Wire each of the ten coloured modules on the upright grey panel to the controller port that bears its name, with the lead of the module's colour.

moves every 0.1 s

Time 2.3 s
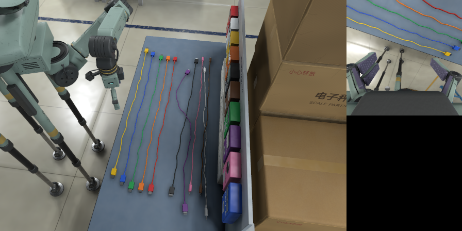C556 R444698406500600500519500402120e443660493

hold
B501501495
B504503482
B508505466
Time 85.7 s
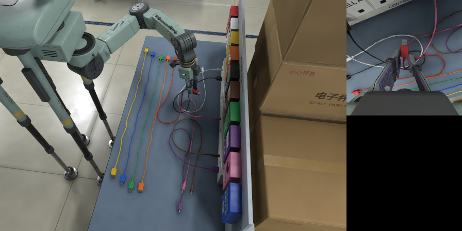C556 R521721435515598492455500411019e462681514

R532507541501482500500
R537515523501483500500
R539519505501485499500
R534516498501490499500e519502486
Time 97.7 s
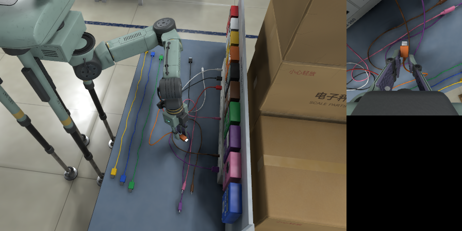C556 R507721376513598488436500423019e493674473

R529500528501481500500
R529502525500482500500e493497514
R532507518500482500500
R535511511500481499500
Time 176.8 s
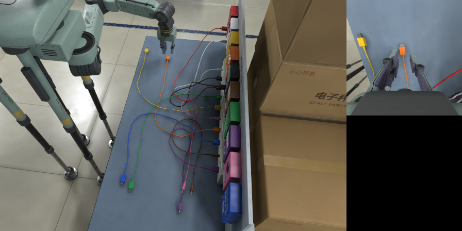C556 R495725505504598517597500474028e409675530

R495525498499489500500e498508501
R498520500500494500500
R500511500
hold
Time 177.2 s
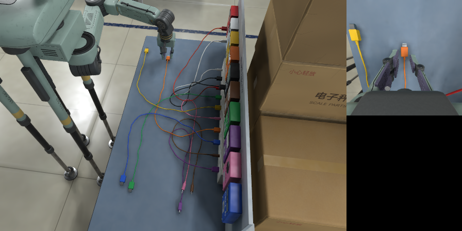C556 R493734505503598517599500485028e409678531

R500500500
hold
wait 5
R500507500500499501500
R501514499500498501500
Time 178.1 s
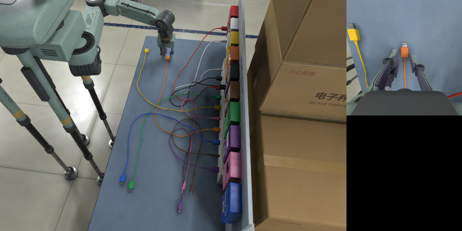C556 R493736505502598517599501486028e409679531

R501515499
R500512500
R500507500
hold
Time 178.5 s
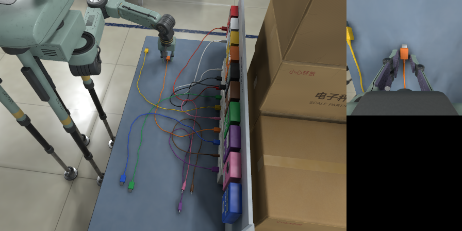C556 R494740505502598517599501487028e410681531

hold
R500501499500500500472
hold
hold
R500501500
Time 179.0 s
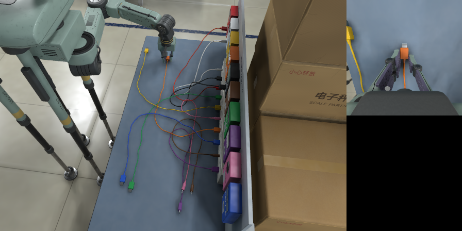C556 R493740504502598517599501487020e410681531

hold
hold
hold
hold
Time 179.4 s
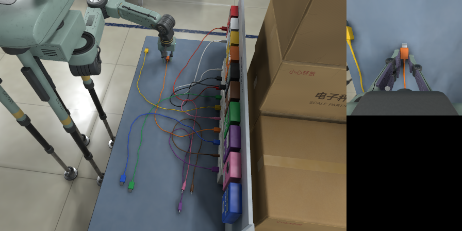C556 R493740504502598517599501487019e410681531

R500489500500501500500
R500477500500503500500
R501468499500508500500e497483499
R503464496500514500500e499480498
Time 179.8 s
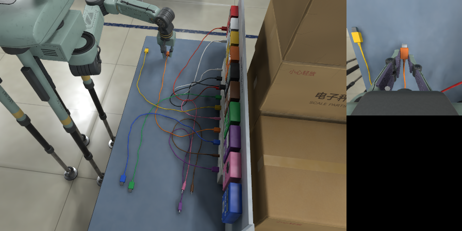C556 R494729504504598517598500478019e409677531

R508467488500517500500
R513471480500519500500
R517476475500519500500
R518479473500518500500
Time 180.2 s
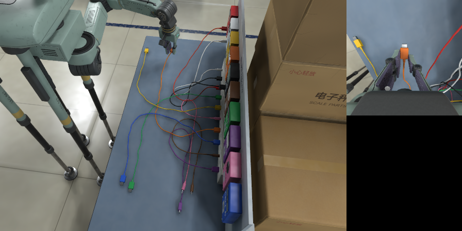C556 R499718496508598516589500455019e415671530

R519480470499518500500
R520482469499518500500e528489494
R520482469500519500500
R520482468500519500500
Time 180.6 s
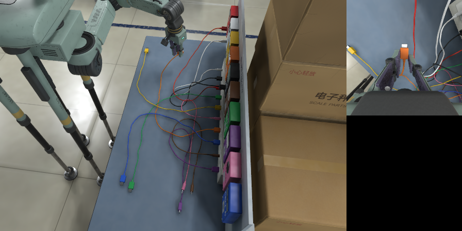C556 R508709481512599513570501429019e428667527

R520482468500518500500
R521481468500518500500
R520481468499518499500
R520482469499518499500e527492487
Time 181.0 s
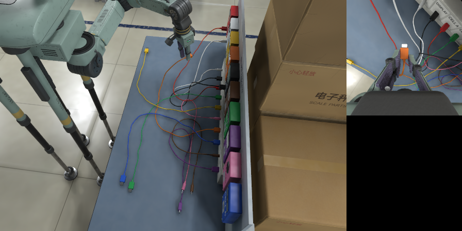C556 R517700467515599508548500412019e442664522

R520483470500518500500e527490485
R521483470500518500500e529492483
R522486471500518499500e527496484
R524490474500519499500e526499484
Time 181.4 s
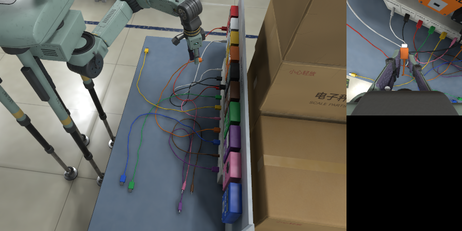C556 R527694453517599504521500402019e455660514

R529498480500518500500e525502484
R533506486499518500500
R534512491499518499500
R532514495500515499500
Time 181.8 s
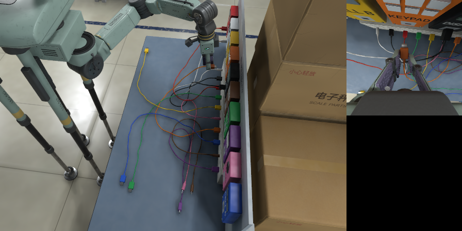C556 R541696448516599499494500400019e466663507

R528512497500510499500
R520508498500505499500
R510504499
R503501500
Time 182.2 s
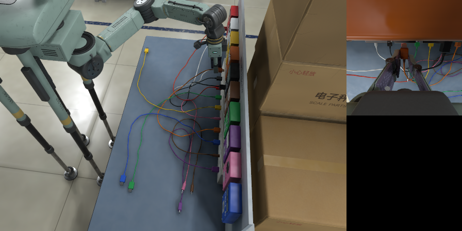C556 R548699447517599497487500401019e471666503

hold
hold
hold
hold
R499499501
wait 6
R501500500
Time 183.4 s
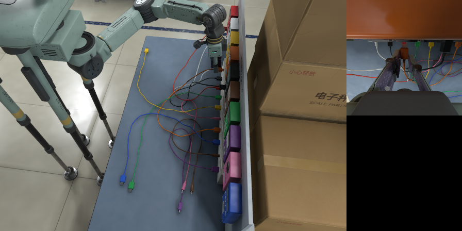C556 R548699447517599498487500401019e471666504

R504500499e502496497
R505500498
R505500498
R505500499
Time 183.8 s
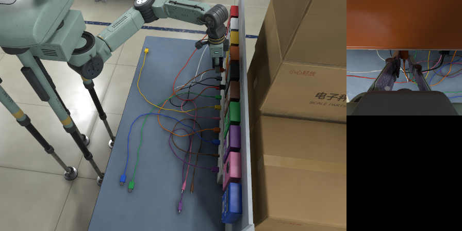C556 R550699446517599498487500401019e472665502

R506500499500500499500
R506501499500500498500
R507501499
R508501499500500498500
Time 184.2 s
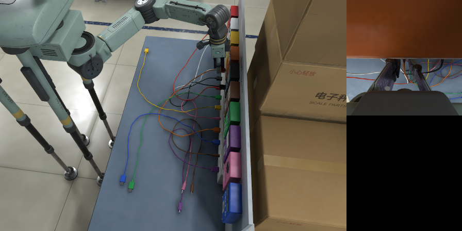C556 R551699446517598498487500401019e473666501

R510501498
R510501498499500497500
hold
hold
